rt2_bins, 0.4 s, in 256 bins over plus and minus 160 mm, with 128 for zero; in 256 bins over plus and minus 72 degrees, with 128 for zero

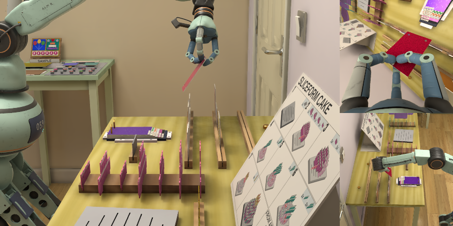R 624 -169 223, -5 -65 -76, 19 74 -65, 3, tips 0 -10 133, 9 4 133, -8 4 144. Base. Camera 602 -1570 463, -5 96 -27, 100 5 -2

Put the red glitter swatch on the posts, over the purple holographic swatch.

0 75 113 97 127 157 124 255 128 128 128 128 128 128 128 128 128 128 128 128
